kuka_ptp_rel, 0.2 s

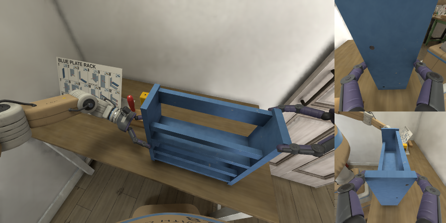R joints -38 68 63 133 -61 40 159, 281 -290 355, 31 84 -44, 94 -35 -1, 103, tips 0 -60 147, 0 60 147. L joints 71 23 -98 59 -37 59 121, 400 42 162, -31 -89 -34, -94 33 -1, 103, tips 0 60 146, 0 -59 147. Torso joints 566. Base. Camera 97 -5 633, 66 -2 -75, -4 -100 0

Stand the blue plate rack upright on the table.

R: PTP_REL {A1 0.25, A2 0.22, A3 0.29, A4 -0.02, A5 -0.06, A6 0.22, A7 0.49}
R: GRIP(87.7)
L: PTP_REL {A1 0.04, A2 0.18, A3 0.20, A4 0.35, A5 -0.16, A6 -0.19, A7 0.04}
L: GRIP(87.0)
